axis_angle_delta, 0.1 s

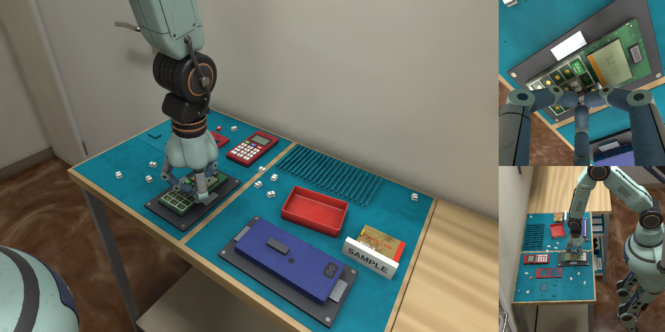R 369 -22 30, 0 1 -100, 50 -86 0, 9, tips 0 -13 132, 11 6 133, -11 6 132. Base. Camera 34 -376 471, 66 44 -61, 58 -81 4

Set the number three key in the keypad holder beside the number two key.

position: 0.0 0.0 -0.3; rotation: 0.00 0.00 -1.00 0.5; gripper: 0.0; thumb: 0.0 0.4 -0.3; index: -0.5 -0.3 -0.4; middle: 0.5 -0.3 -0.4
base: 0.0 0.0 0.0
